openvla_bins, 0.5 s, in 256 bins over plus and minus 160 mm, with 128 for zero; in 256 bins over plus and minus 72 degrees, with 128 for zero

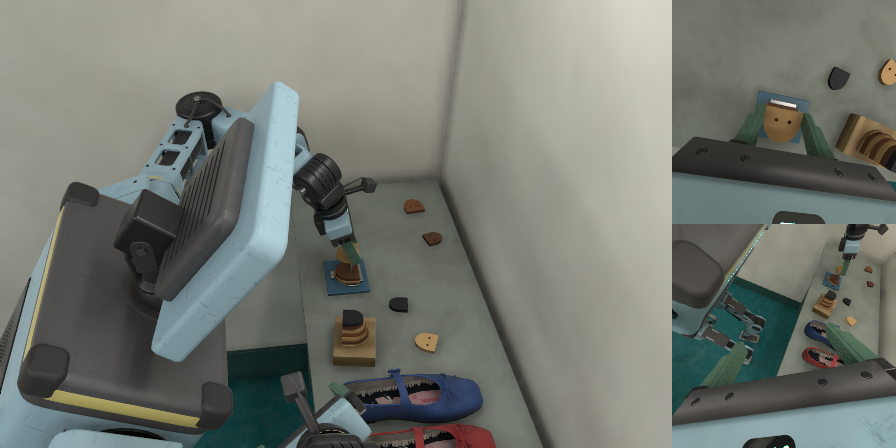R -44 255 831, -25 3 97, 76 -61 22, 110. L 36 52 1359, 34 67 66, 12 66 -74, 50. Base. Camera 1800, 0 -75 -66

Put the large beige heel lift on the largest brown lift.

128 128 128 128 128 128 255 129 135 134 128 128 128 94 128 128 128
